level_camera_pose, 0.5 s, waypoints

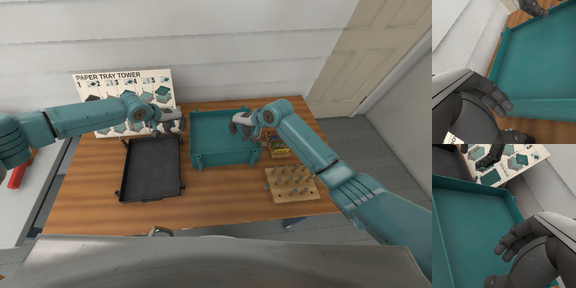R 93 556 417, 0 100 0, -66 0 75, 30, tips 15 24 124, 24 69 125, 6 69 125. L -160 556 438, 0 100 0, -67 0 -75, 30, tips 15 -24 125, 23 -69 125, 7 -69 126. Base. Camera 718, 0 83 56, 100 0 0
R523639354500600500434500575030t500500500i500500500m500500500 L460639359500600500433500425030t500500500i500500500m500500500 B500500500

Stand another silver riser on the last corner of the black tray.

Rt500501500 B423392371
